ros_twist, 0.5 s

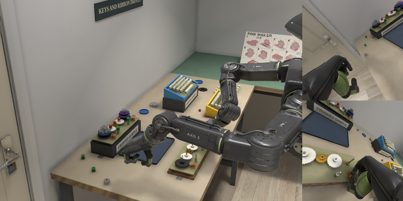R 391 6 861, 0 0 -100, 88 -48 0, 4, tips 17 30 107, 19 53 109, 7 45 65, -10 42 58, -21 41 52. L 519 474 1000, 0 -2 -100, -100 -2 0, 14, tips 17 -27 106, 17 -67 108, 7 -44 74, -10 -40 66, -21 -39 60. Base. Camera 92 1357 1687, 36 -84 -41, -92 -39 0

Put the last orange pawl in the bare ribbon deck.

right_twist: {linear: {x: 0.000, y: 0.000, z: 0.002}, angular: {x: 0.00, y: 0.00, z: 0.00}}
right_gripper: {position: 0.009}
right_thumb: {thumb_x: 0.000, thumb_y: -0.014, thumb_z: 0.005}
right_index: {index_x: -0.004, index_y: 0.021, index_z: 0.006}
right_middle: {middle_x: 0.000, middle_y: 0.000, middle_z: 0.000}
right_ring: {ring_x: 0.000, ring_y: 0.000, ring_z: 0.000}
right_little: {little_x: 0.000, little_y: 0.000, little_z: 0.000}
left_twist: {linear: {x: 0.058, y: 0.008, z: -0.078}, angular: {x: 0.00, y: 0.00, z: 0.00}}
left_gripper: {position: 0.017}
left_thumb: {thumb_x: 0.000, thumb_y: 0.004, thumb_z: 0.000}
left_index: {index_x: 0.000, index_y: -0.004, index_z: 0.000}
left_middle: {middle_x: 0.000, middle_y: 0.000, middle_z: 0.000}
left_ring: {ring_x: 0.000, ring_y: 0.000, ring_z: 0.000}
left_little: {little_x: 0.000, little_y: 0.000, little_z: 0.000}
cmd_vel: {linear: {x: 0.000, y: 0.000}, angular: {z: 0.000}}
